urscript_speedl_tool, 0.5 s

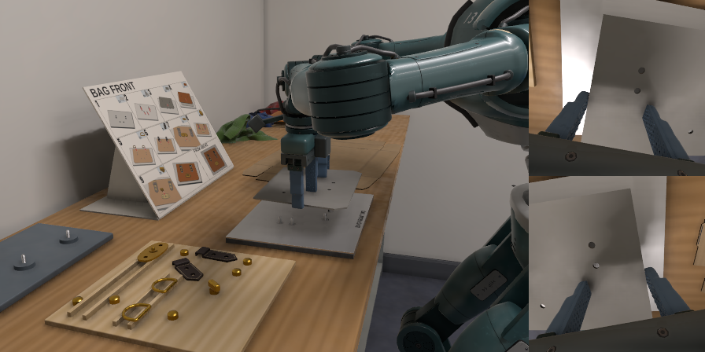R 125 286 1029, -1 99 -10, 19 10 98, 68. L 73 287 863, 4 99 9, 39 -10 92, 68. Base. Camera 371, 0 28 96, 100 1 0

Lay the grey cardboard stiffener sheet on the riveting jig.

speedl(in_tool([0.008, 0.000, 0.066, 0.00, 0.00, 0.01]), a=5) # right
rq_move(102) # right
speedl(in_tool([0.008, -0.016, 0.065, 0.00, -0.01, 0.01]), a=5) # left
rq_move(102) # left
set_base([0.000, 0.000, 0.000])
